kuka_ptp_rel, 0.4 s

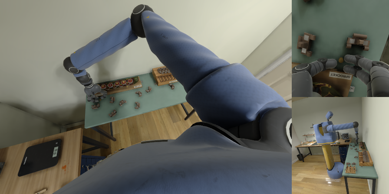R joints 93 -5 -113 90 -67 3 88, 653 238 816, 0 0 -100, -11 99 0, 17, tips 0 -21 158, 15 19 160, -15 19 160. Torso joints 725. Base. Head -16 57. Camera 125 -20 1527, 52 -15 -84, -27 -96 0

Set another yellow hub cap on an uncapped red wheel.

PTP_REL {A1 -1.01, A2 -0.20, A3 -0.54, A4 -0.71, A5 0.45, A6 -0.72, A7 -0.45}
GRIP(9.5)
SET_thumb({thumb_x 0.0, thumb_y 4.4, thumb_z -0.1})
SET_index({index_x 0.0, index_y -3.9, index_z 0.0})
SET_middle({middle_x 0.0, middle_y -3.9, middle_z 0.0})
